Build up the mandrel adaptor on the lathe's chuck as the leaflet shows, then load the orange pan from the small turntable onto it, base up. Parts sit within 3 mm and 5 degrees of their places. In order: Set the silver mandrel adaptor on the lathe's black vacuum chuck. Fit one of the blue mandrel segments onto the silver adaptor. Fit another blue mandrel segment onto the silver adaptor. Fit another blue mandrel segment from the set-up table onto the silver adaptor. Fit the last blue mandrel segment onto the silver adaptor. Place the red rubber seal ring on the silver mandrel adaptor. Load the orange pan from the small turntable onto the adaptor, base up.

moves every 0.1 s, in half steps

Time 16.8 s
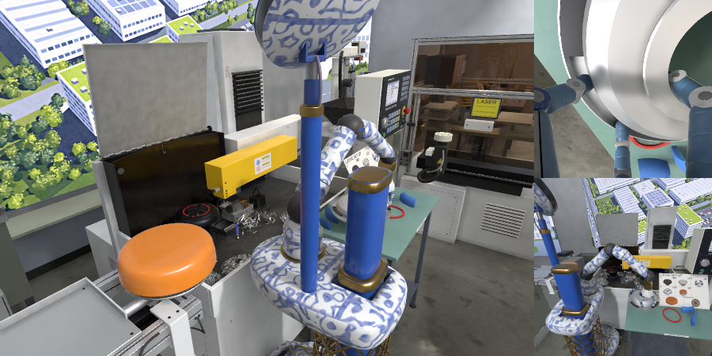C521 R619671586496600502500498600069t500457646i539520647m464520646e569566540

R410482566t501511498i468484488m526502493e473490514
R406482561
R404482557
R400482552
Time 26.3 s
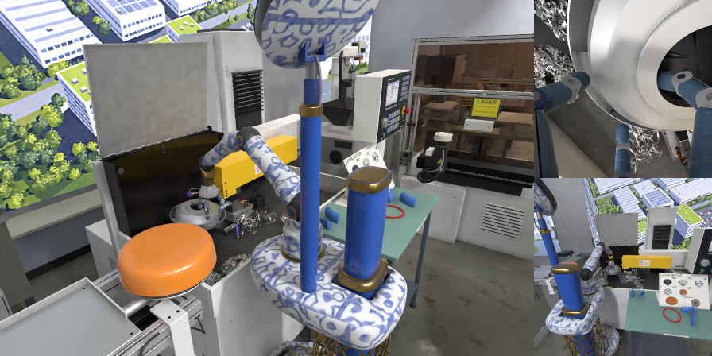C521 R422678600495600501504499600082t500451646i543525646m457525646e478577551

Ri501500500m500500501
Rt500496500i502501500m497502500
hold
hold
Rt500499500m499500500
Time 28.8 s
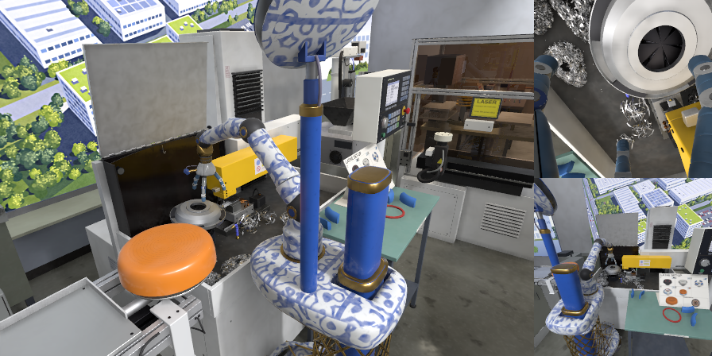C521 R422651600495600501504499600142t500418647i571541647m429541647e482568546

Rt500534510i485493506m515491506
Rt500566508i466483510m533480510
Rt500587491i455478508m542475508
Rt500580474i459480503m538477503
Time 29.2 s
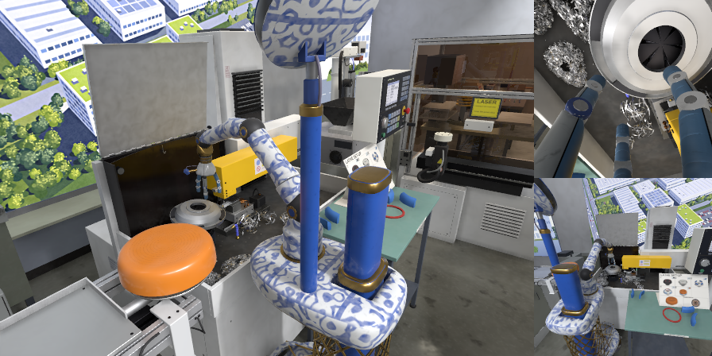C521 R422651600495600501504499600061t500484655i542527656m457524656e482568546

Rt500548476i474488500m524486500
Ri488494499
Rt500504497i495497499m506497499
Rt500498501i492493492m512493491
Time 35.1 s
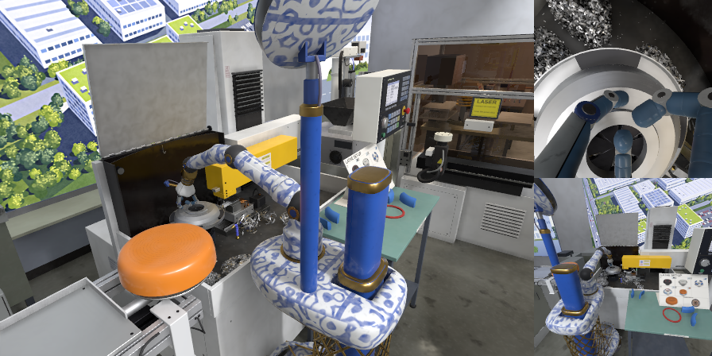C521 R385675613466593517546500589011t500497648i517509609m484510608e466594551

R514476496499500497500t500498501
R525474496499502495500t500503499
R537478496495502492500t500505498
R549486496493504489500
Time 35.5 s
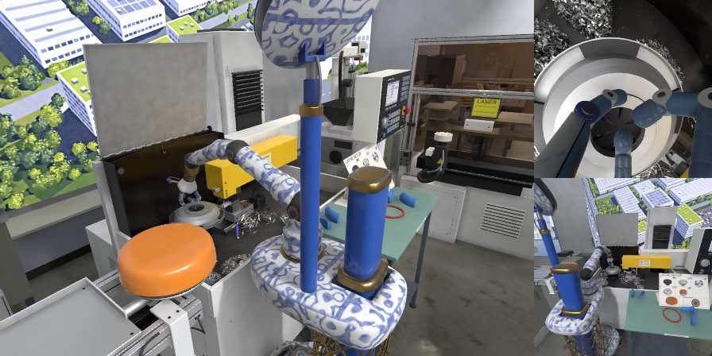C521 R390671612469594516546500589011t500498648i517509609m484510608e468588550

R558494497492504486500
R561502499490504485500
R558504500490504485500
R548512498494504487500
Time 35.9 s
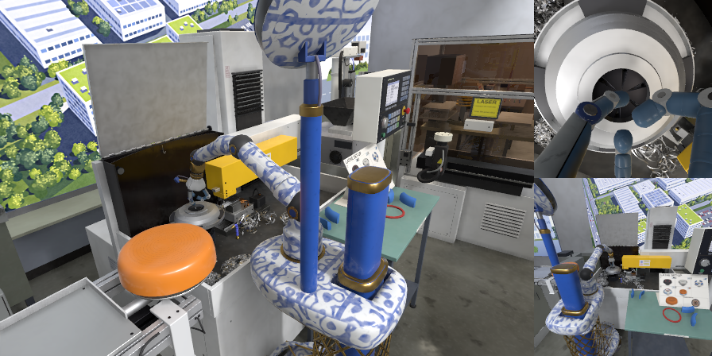C521 R403671611479597511549501587010t500500647i517509609m484510608e471584551

R538518499496502491500
R523522500
R513522501
R504518500499500497500
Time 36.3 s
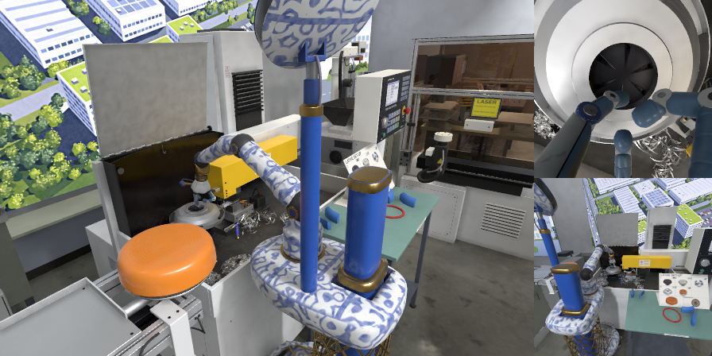C521 R409675611483598510550500587010t500500647i517509609m484510608e472583551

R503512499
hold
hold
hold
R500502500
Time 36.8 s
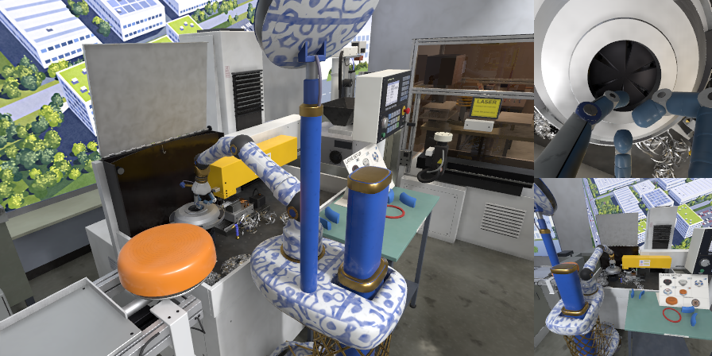C521 R409677611484598509550500587010t500500647i517509609m484510608e472584552

R500506500
R500510500
R500510500
R500500500
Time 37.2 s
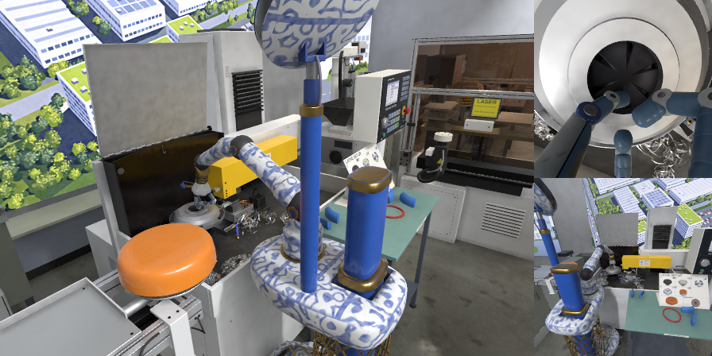C521 R409678611484598509550500587010t500500647i517509609m484510608e471585552

hold
hold
hold
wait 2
R506498501
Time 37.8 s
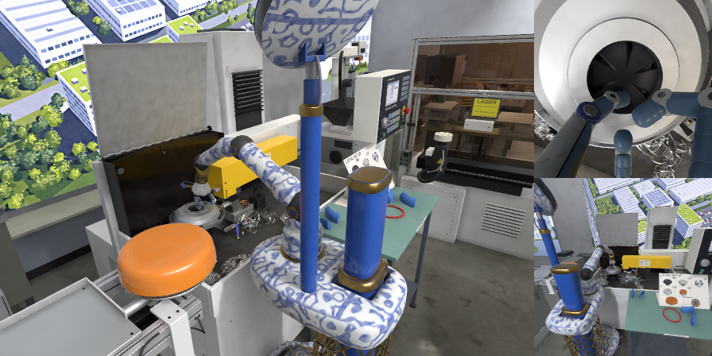C521 R409678611484598509550500587010t500500647i517509609m484510608e471585552

R512496500
R509498501
hold
hold
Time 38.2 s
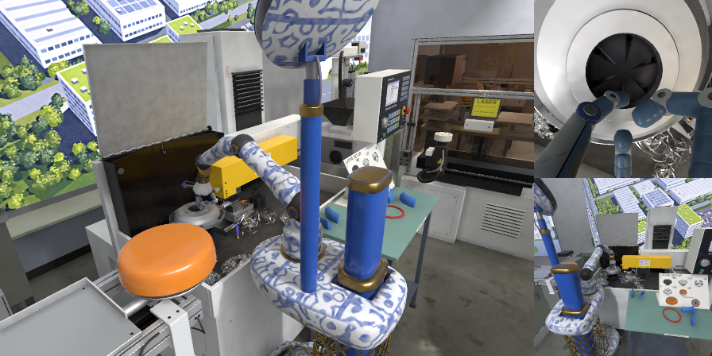C521 R411677611484598509550500587009t500500647i517509609m484510608e472584552

hold
hold
R503498502499502502500
R505498503501502503500
R506498506
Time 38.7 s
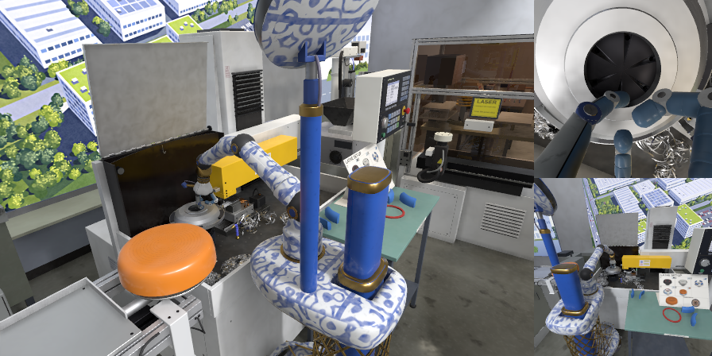C521 R411677612483598509550500586009t500500647i517509609m484510608e473583552

R506500506
R509502505
R509500505
R508498507
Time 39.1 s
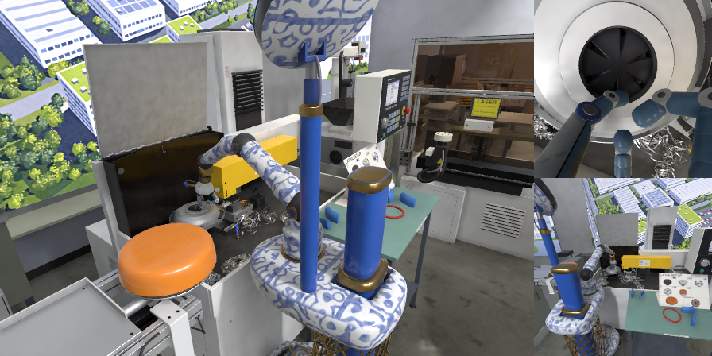C521 R412677613483598510550500586010t500498648i517509609m484510608e474583553

R508500507t500502499
R509500508t500503498
R509500508t500505497
R510502511
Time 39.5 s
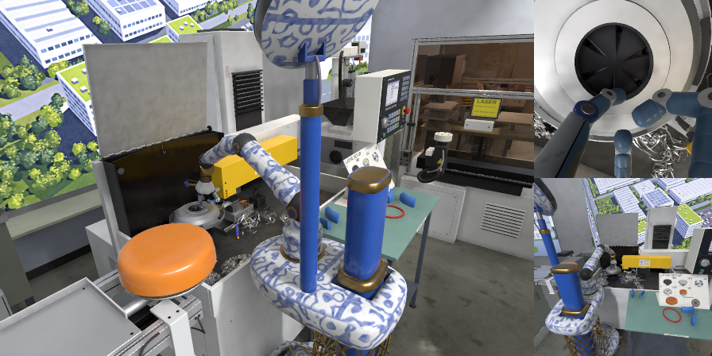C521 R413677614483598510550500586013t500495649i517509609m484510608e474583553

R510502511t500508496
R511502513
R512502514
R502500501500500500500t500511494
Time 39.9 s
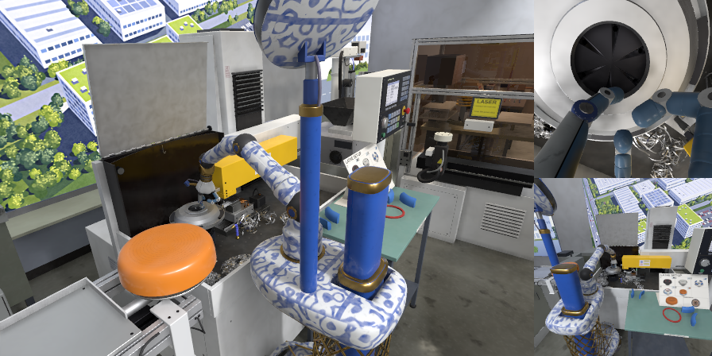C521 R413677615482598509550501586015t500492650i517509609m484510608e475584554

hold
Rt500512493
Rt500512494
Rt500512493
Rt500513493
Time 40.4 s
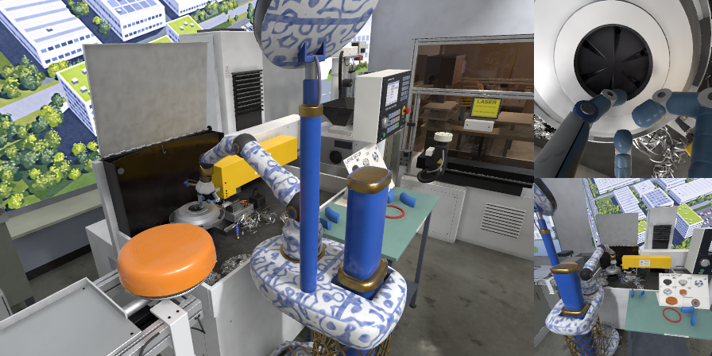C521 R413677614482598509550501587012t500497648i517509609m484510608e474584554

Rt500514493
R507498509501500498500t500514492
R505500515502500497500t500514492
R502500520t500514492
R502500520
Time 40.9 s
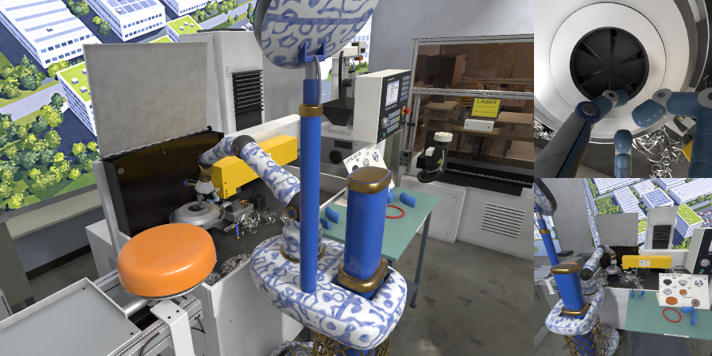C521 R412677615483598509550500587010t500499647i517509609m484510608e473586554

R502500520t500514492
R500500519
R498500520t500514491
R496500519
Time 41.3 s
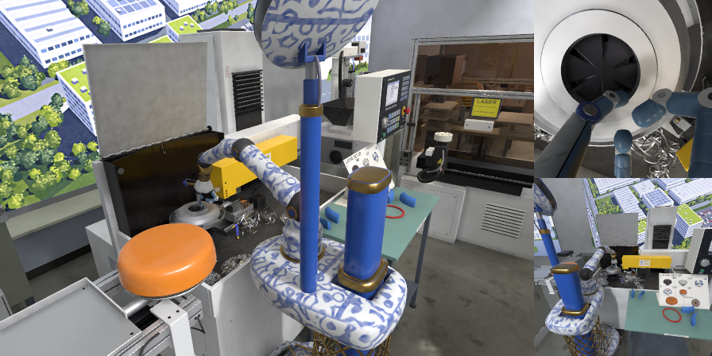C521 R410677618483598509550500587010t500499648i517509609m484510608e472589555

R498500515
Rt500514491
Rt500513491
hold
hold
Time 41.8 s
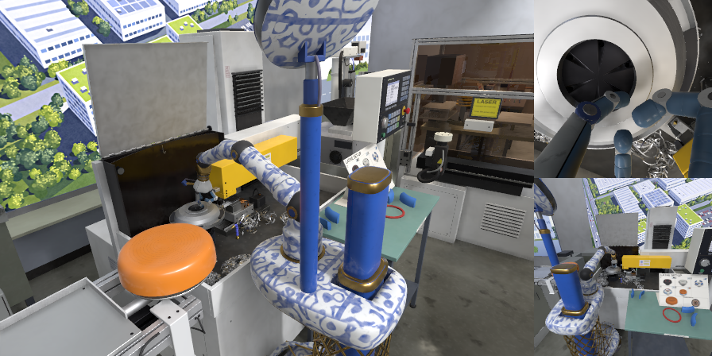C521 R409677618484598509550500587010t500500646i517509609m484510608e472591556

hold
R505498508
R502498501
R500496496
R498492492t500511493
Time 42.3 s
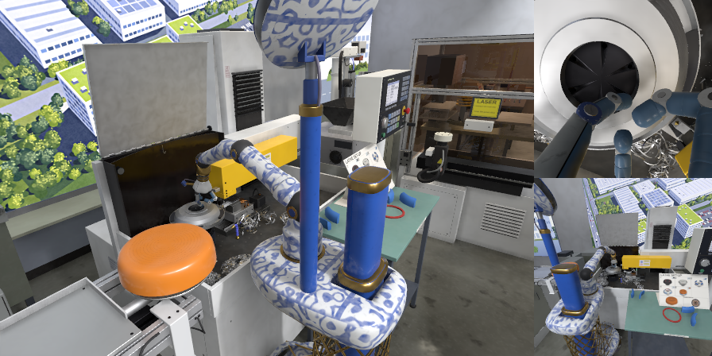C521 R409677617483598510550500587012t500504644i517509609m484510608e472590555

R496488486
R495482485
R491474488
R490468489t500493505
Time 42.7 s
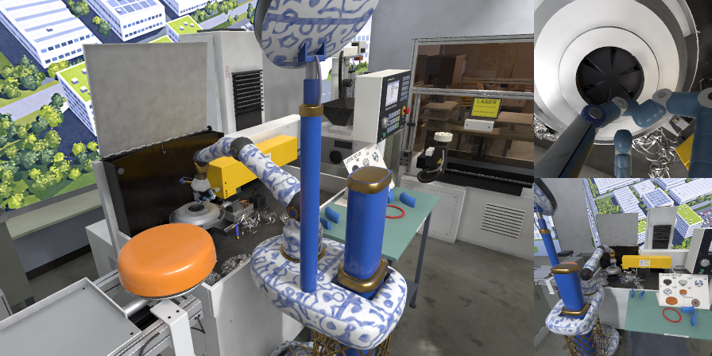C521 R408673615484598510550500586017t500512639i517509609m484510608e471587553

R493468491t500489507
R496474495t500490506
R498482496
R498492499
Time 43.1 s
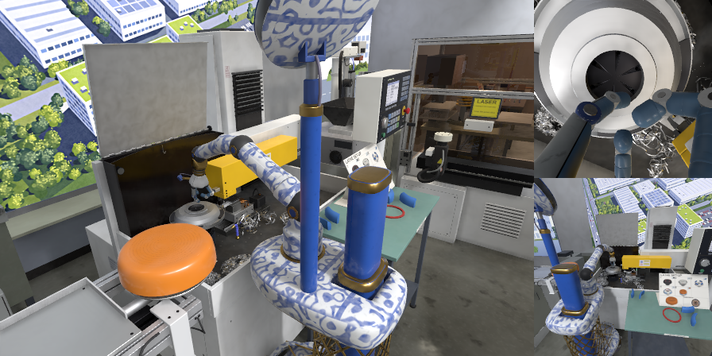C521 R407668614484598510550500586010t500501646i517509609m484510608e471585551

R500496500t500499501
hold
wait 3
R502506501500502500500
R503512502500504500500
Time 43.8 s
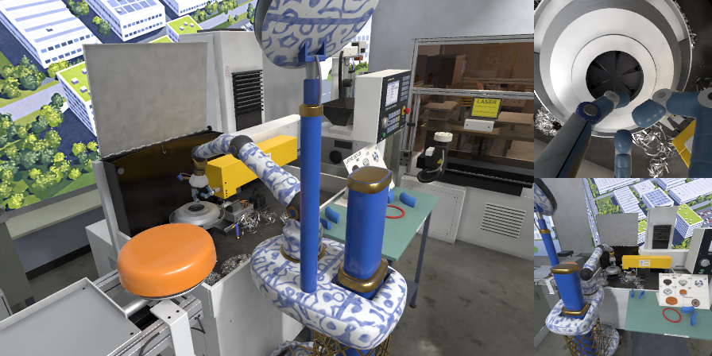C521 R407668614484598510551500586009t500500647i517509609m484510608e471585551

R505522503499506502500
R508528502497508501500
R511530504497508501500
R512528507500506500500
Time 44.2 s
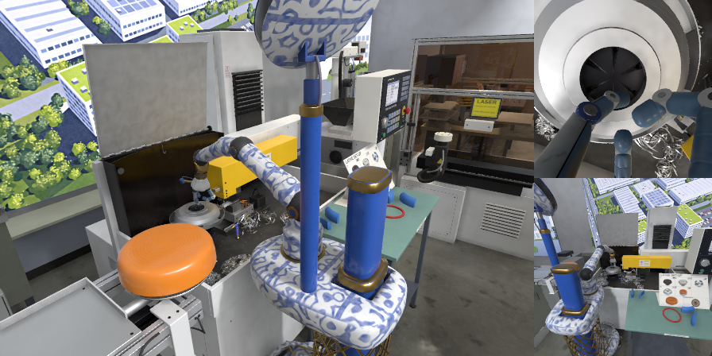C521 R408674614484598509555501583009t500500647i517509609m484510608e471587553

R513520510
R511512509500498500500
R511506509500494500500
R509502508503492499500
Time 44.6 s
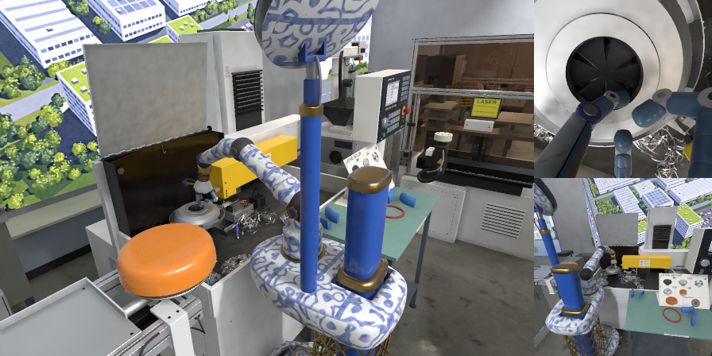C521 R411677616484598509554501584009t500500647i517509609m484510608e472588554

R508500507503494499500
R506500506500494500500
R504500509501484498500
R499500513505472496500t500503498
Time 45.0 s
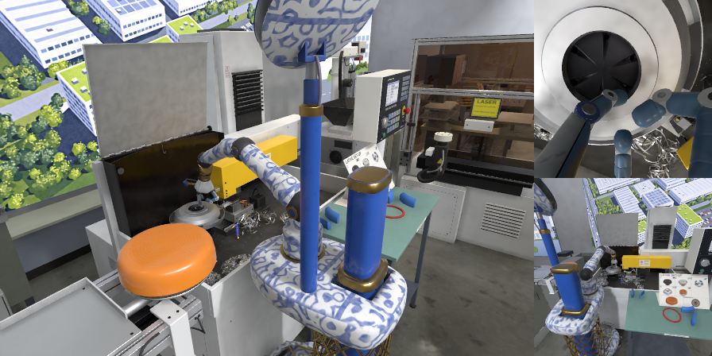C521 R411677617484598509548500588012t500496649i517509609m484510608e473588555

R498500515506468497500t500505497
R498502515506466497500t500507497
R496500514508464498500t500507496
R494502515508464498500t500508496
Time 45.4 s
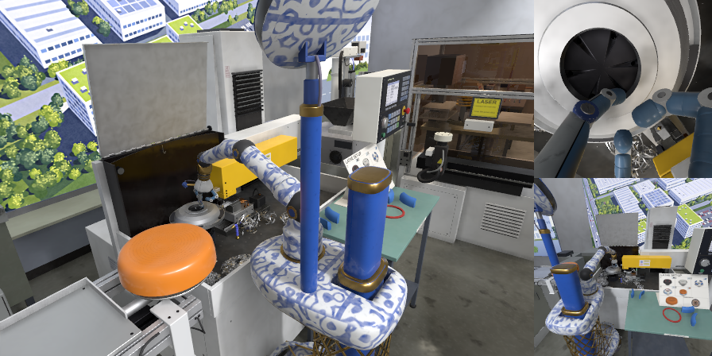C521 R410677619483598510525495597013t500495649i517509609m484510608e473591557

R492502514508466498500t500510495
R491500511506466497500
R488502512506466497500t500511494
R490502513508466498500t500511494
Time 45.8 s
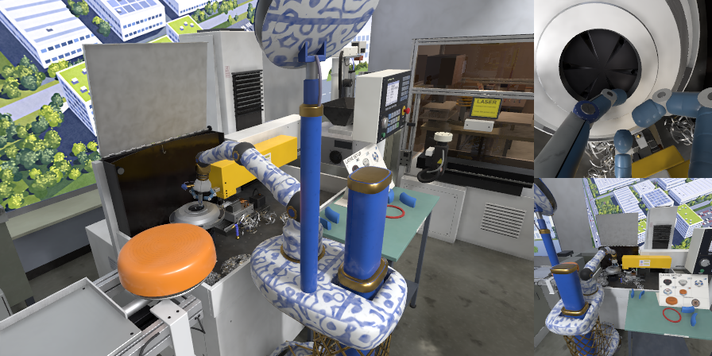C521 R408677621483598510499490599012t500496648i517509609m484510608e473594558

R489502510508464498500t500512494
R489500510509464496500t500512494
R489500510509466496500t500512494
R488500509508466498500t500512493
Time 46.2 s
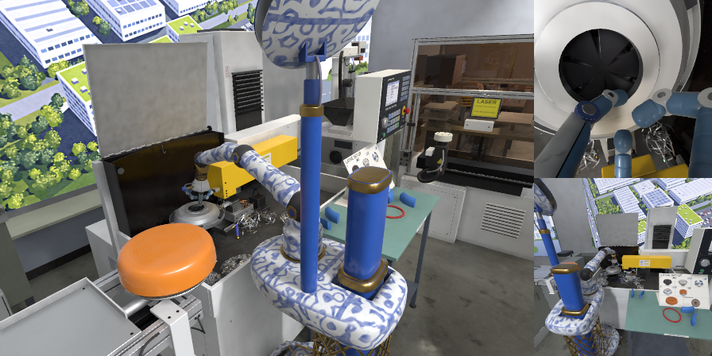C521 R405677621482598511474485595011t500497648i517509609m484510608e472597559

R486500508508466498500t500513493
R486500508508464498500t500513492
R486500508508464498500
R489500507508468498500
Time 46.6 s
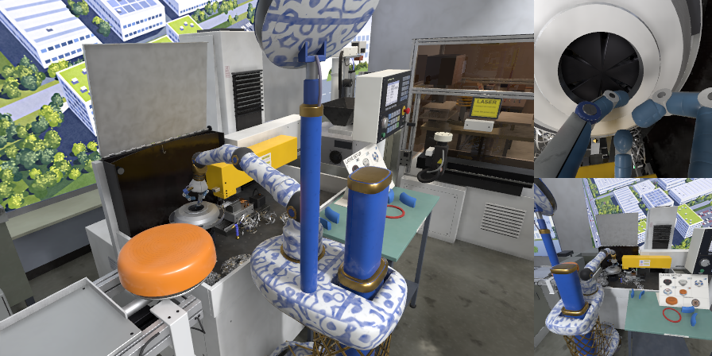C521 R403677621481598511450481585010t500499647i517509609m484510608e471600559

R494498506505480499500t500512492
hold
R496498507t500513492
hold
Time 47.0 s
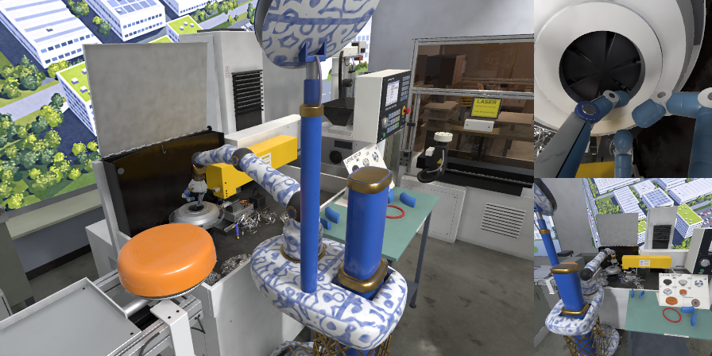C521 R402677621481598511443480579010t500499647i517509609m484510608e471600559

hold
R491498507504484500500
R485498505508470498500
R484498504511464497500
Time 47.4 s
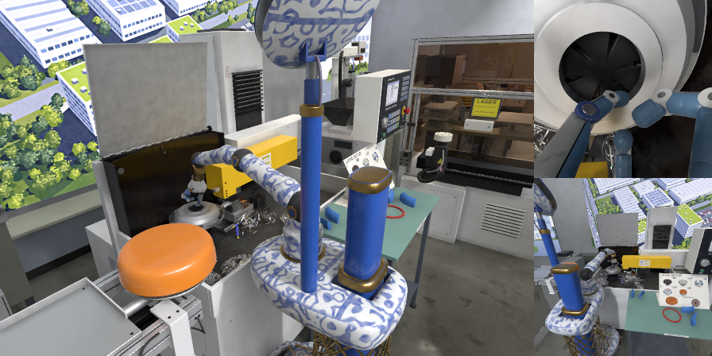C521 R401677621481598511434479572010t500499647i517509609m484510608e471601559

R483498502510464499500
R483498502510462499500
R484500500509462496500t500514492
R483500497509464496500
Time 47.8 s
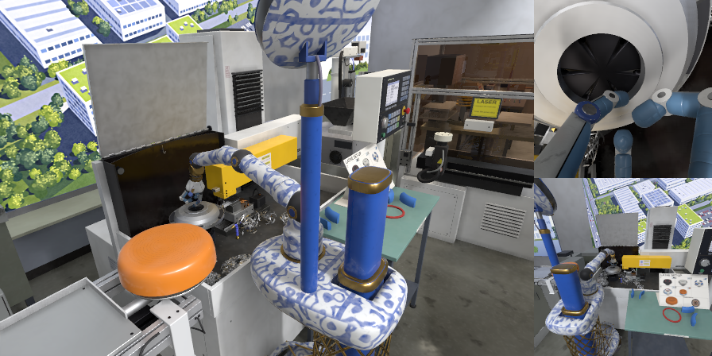C521 R399677620480597512417477551010t500499647i517509609m484510608e470602559

R481500496510464499500
R481498493510462499500
R483498493508462498500
R483498493508462498500
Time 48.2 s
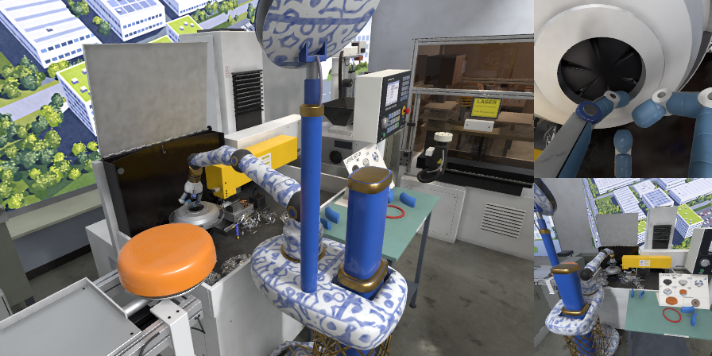C521 R397677618480597512406477526010t500500647i517509609m484510608e470601559

R484498491510462499500
R484498491511462497500
R485498486511462497500
R484500484508462498500
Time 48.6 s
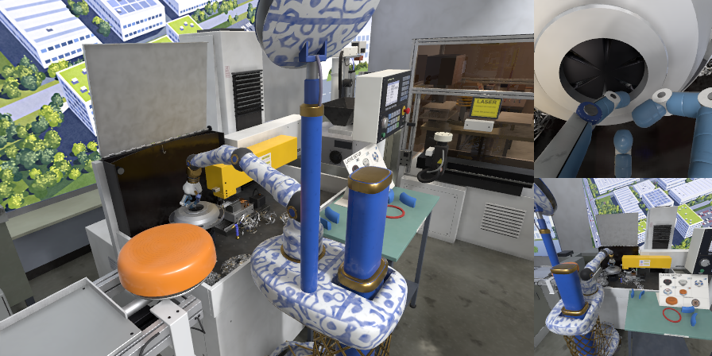C521 R396677616479597513402479498010t500501647i517509609m484510608e470599558

R486498485508464498500
R488498486509462496500t500512492
R488498486509462496500
R490498482508464495500
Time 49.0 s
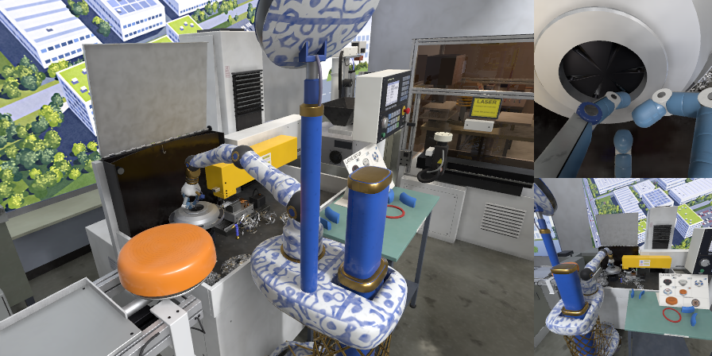C521 R395677614478597514406483470010t500501646i517509609m484510608e471597558

R490498482506466497500t500511493
R489500487504476498500
Rt500510493
hold
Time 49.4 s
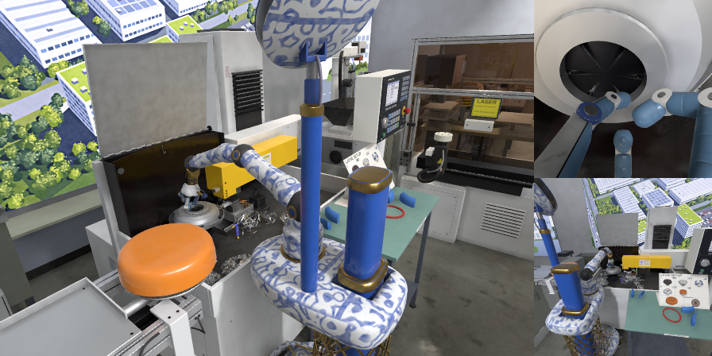C521 R395677612479597513412487455010t500501646i517509609m484510608e472596558

Rt500510494
Rt500510494
hold
Rt500509494
hold
hold
hold
Rt500509495
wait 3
R491500495
hold
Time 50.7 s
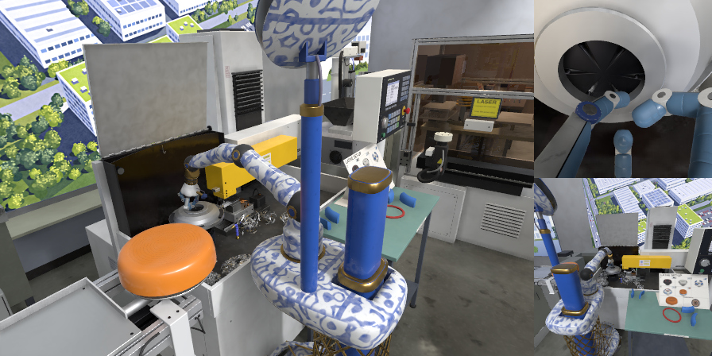C521 R395677612479597513412487455010t500500646i517509609m484510608e471596558

Rt500509495
hold
hold
hold
hold
hold
Rt500509496
hold
hold
hold
Rt500508495
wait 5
Rt500507495
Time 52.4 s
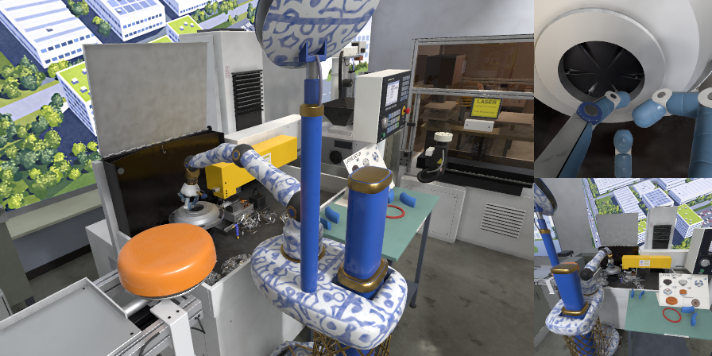C521 R395677612479597513412487455010t500500647i517509609m484510608e472595558

hold
hold
R492500490503486499500
R493500484506470497500
R495500481509462496500
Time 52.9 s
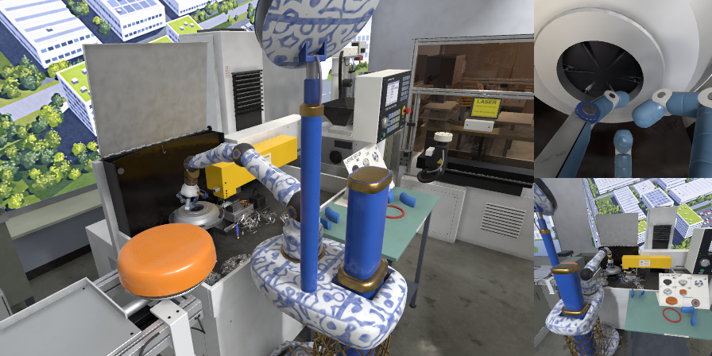C521 R395677610479597514419490443010t500500646i517509609m484510608e472595558

R497498482509462496500
R498498480506462497500
R498498480508462495500e512492507
R500498481508464495500t500509495e513492505
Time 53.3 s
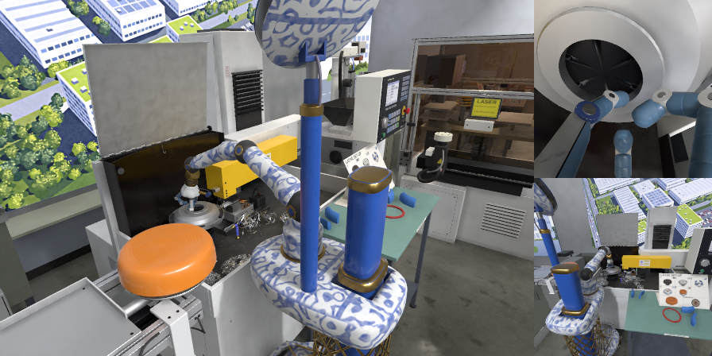C521 R395677608478597514437497422010t500499647i517509609m484510608e474592559

R502500480508464495500
R504500481508462495500
R504500481508462495500
R504498481508462495500
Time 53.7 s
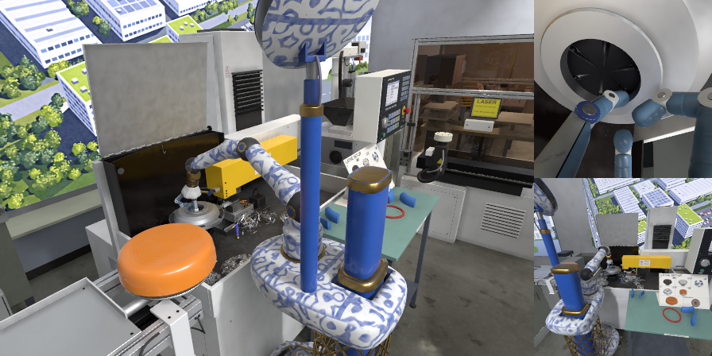C521 R397677605478597514460504409010t500499647i517509609m484510608e477589559

R506498482506462494500
R507500483506462494500t500510495
R507500483508464495500
R510500483508462495500
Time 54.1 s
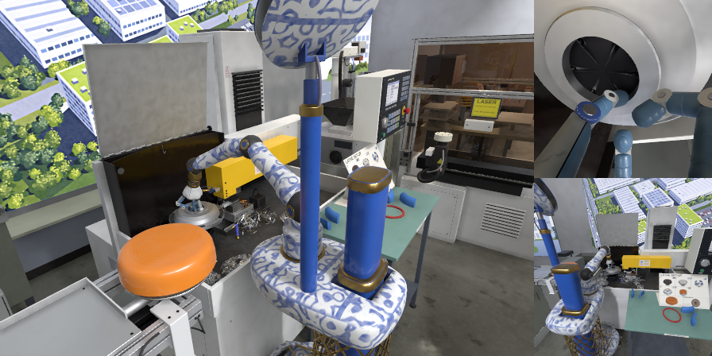C521 R399677604478597514485511402011t500498648i517509609m484510608e480587560

R509500484505464496500t500511494
R504500489502478497500t500512493
hold
R499500490500498500500t500513492
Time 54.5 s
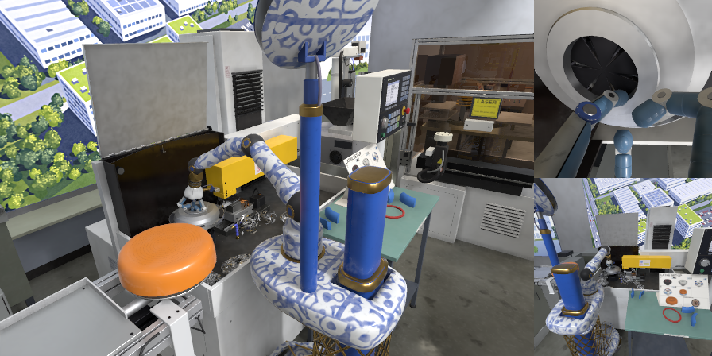C521 R400677603478597514499514401011t500498648i517509609m484510608e482586561

hold
hold
R497500494t500513492
R499500497
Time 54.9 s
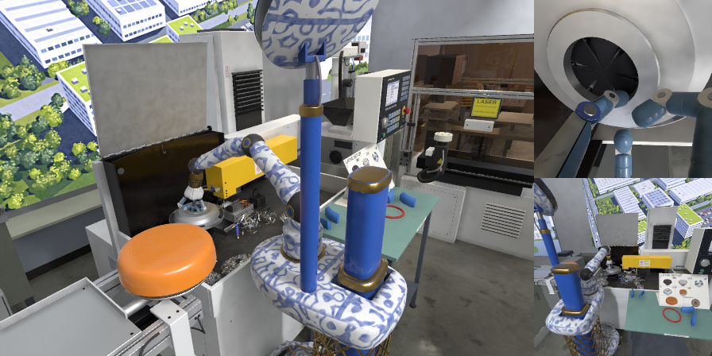C521 R400677603478597514499514401010t500499647i517509609m484510608e482586561

R501498503t500513492
R504496509t500512492
R504490516
R507482520t500507495
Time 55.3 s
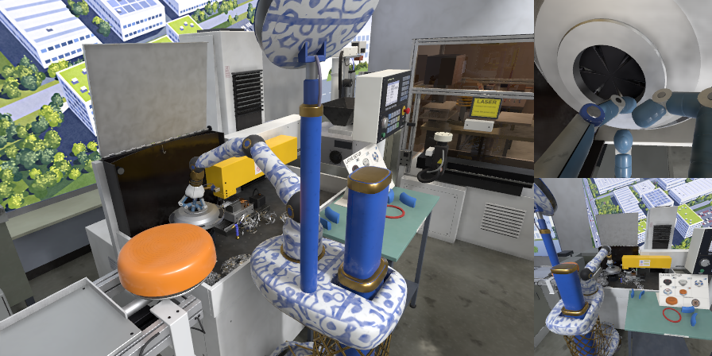C521 R401676606478597513499513401016t500510640i517509609m484510608e482587562

R508474518498504499500t500501499
R510466515497514501500t500492506
R509466508495530501500t500490507
R511468504491546504500t500492505
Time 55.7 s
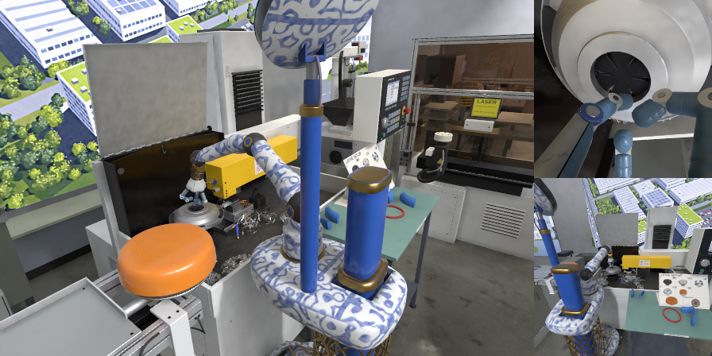C521 R403670609479597514484510402011t500503646i517509609m484510608e483585561

R513474498486564504500t500496502
R513478494484578504500
R512482491481584505500
R514482492481586505500
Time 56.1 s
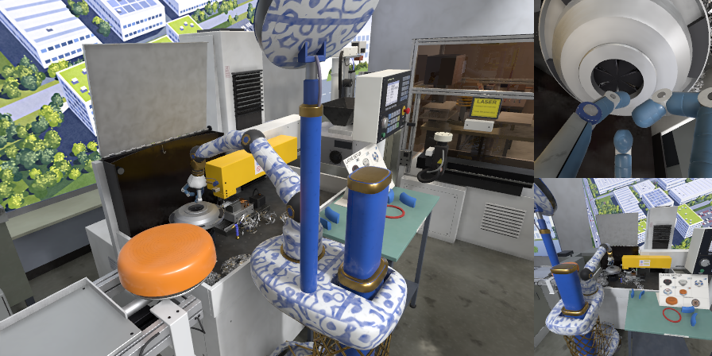C521 R406665607483598512433498426010t500500647i517509609m484510608e482581558

R514482492481588505500
R514480492481588505500
R514482492484586504500
R517482494485586503500
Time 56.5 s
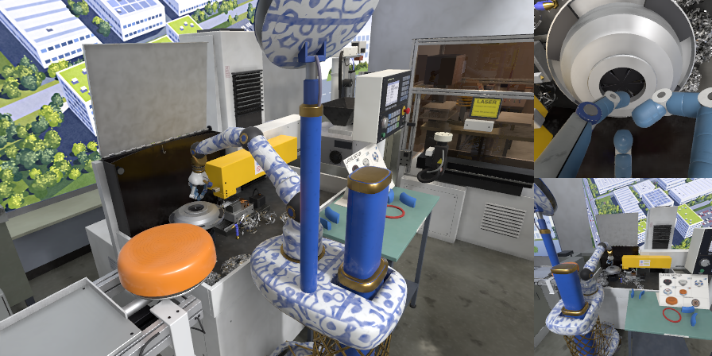C521 R410661606487599510402488482010t500500647i517509609m484510608e481578554

R519482491486588504500
R521482492487588502500
R522482490487588502500
R522484490490588501500
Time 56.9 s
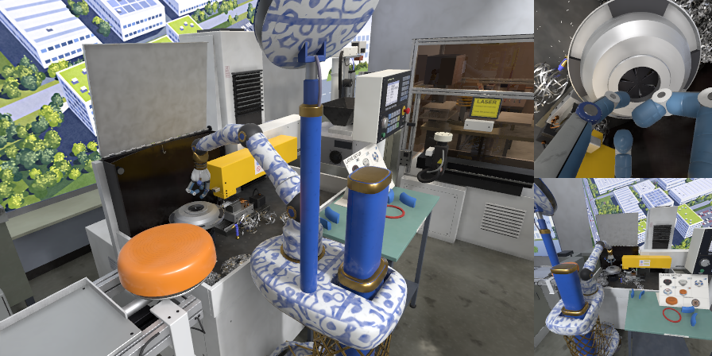C521 R414658604490599508412488546010t500500647i517509609m484510608e480573550

R522484490490588501500
R524482491488590500500
R524482491488588500500
R523484493490586501500e503486490
